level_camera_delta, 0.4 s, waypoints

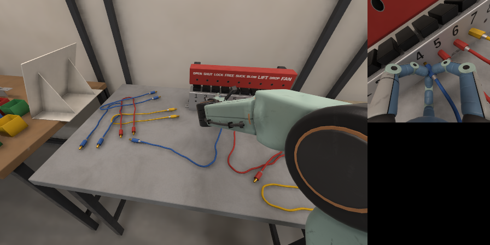R 184 396 570, 42 44 80, 38 71 -59, 11, tips 0 -10 129, 15 7 132, -13 8 131. Base. Camera 1318, 0 66 75, 100 0 0

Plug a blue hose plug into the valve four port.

R500499506506495499489t500502499i480494484m520494485 B500500500
